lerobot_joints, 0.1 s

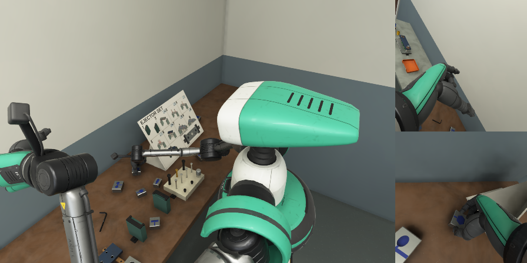R joints 44 20 -38 65 0 -84 88, 614 -281 876, 9 3 -100, 45 -89 2, 24, tips 15 19 124, 15 71 125, 6 44 73, -10 40 65, -21 39 58. L joints 71 60 -14 114 64 -83 115, 494 269 1479, 65 -73 -21, -71 -68 18, 72, tips 15 12 123, 16 -105 124, 6 -43 75, -10 -40 66, -21 -39 60. Torso joints 351. Base. Camera 29 540 1789, 24 -78 -57, -96 -29 0
{"right_j1.pos": 43.6, "right_j2.pos": 20.2, "right_j3.pos": -37.7, "right_j4.pos": 64.6, "right_j5.pos": 0.2, "right_j6.pos": -84.1, "right_j7.pos": 88.1, "right_grip.pos": 24, "right_thumb_x.pos": 15.0, "right_thumb_y.pos": 19.0, "right_thumb_z.pos": 124.1, "right_index_x.pos": 15.3, "right_index_y.pos": 71.5, "right_index_z.pos": 124.9, "right_middle_x.pos": 6.3, "right_middle_y.pos": 43.5, "right_middle_z.pos": 73.1, "right_ring_x.pos": -9.9, "right_ring_y.pos": 40.3, "right_ring_z.pos": 64.9, "right_little_x.pos": -21.1, "right_little_y.pos": 39.4, "right_little_z.pos": 58.2, "left_j1.pos": 71.4, "left_j2.pos": 60.4, "left_j3.pos": -14.1, "left_j4.pos": 114.2, "left_j5.pos": 64.4, "left_j6.pos": -82.5, "left_j7.pos": 115.3, "left_grip.pos": 75, "left_thumb_x.pos": 15.1, "left_thumb_y.pos": 12.3, "left_thumb_z.pos": 123.0, "left_index_x.pos": 15.5, "left_index_y.pos": -105.5, "left_index_z.pos": 123.8, "left_middle_x.pos": 6.3, "left_middle_y.pos": -43.4, "left_middle_z.pos": 74.8, "left_ring_x.pos": -10.1, "left_ring_y.pos": -39.7, "left_ring_z.pos": 66.1, "left_little_x.pos": -21.1, "left_little_y.pos": -38.8, "left_little_z.pos": 59.8, "t1.pos": 350.7, "forward.pos": 0.0, "left.pos": 0.0, "turn_left.pos": 0.0}

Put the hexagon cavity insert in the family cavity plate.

{"right_j1.pos": 43.7, "right_j2.pos": 20.2, "right_j3.pos": -37.7, "right_j4.pos": 64.6, "right_j5.pos": 0.2, "right_j6.pos": -84.1, "right_j7.pos": 88.1, "right_grip.pos": 8, "right_thumb_x.pos": 15.9, "right_thumb_y.pos": 37.1, "right_thumb_z.pos": 120.1, "right_index_x.pos": 17.1, "right_index_y.pos": 54.2, "right_index_z.pos": 120.2, "right_middle_x.pos": 6.3, "right_middle_y.pos": 43.5, "right_middle_z.pos": 70.1, "right_ring_x.pos": -9.9, "right_ring_y.pos": 40.3, "right_ring_z.pos": 61.9, "right_little_x.pos": -20.6, "right_little_y.pos": 39.7, "right_little_z.pos": 56.3, "left_j1.pos": 71.4, "left_j2.pos": 60.4, "left_j3.pos": -14.2, "left_j4.pos": 114.2, "left_j5.pos": 64.3, "left_j6.pos": -82.5, "left_j7.pos": 115.3, "left_grip.pos": 74, "left_thumb_x.pos": 15.0, "left_thumb_y.pos": 12.0, "left_thumb_z.pos": 123.1, "left_index_x.pos": 15.7, "left_index_y.pos": -105.6, "left_index_z.pos": 124.2, "left_middle_x.pos": 6.3, "left_middle_y.pos": -43.4, "left_middle_z.pos": 74.7, "left_ring_x.pos": -10.2, "left_ring_y.pos": -39.8, "left_ring_z.pos": 66.0, "left_little_x.pos": -20.7, "left_little_y.pos": -38.7, "left_little_z.pos": 59.7, "t1.pos": 350.7, "forward.pos": 0.0, "left.pos": 0.1, "turn_left.pos": 0.0}
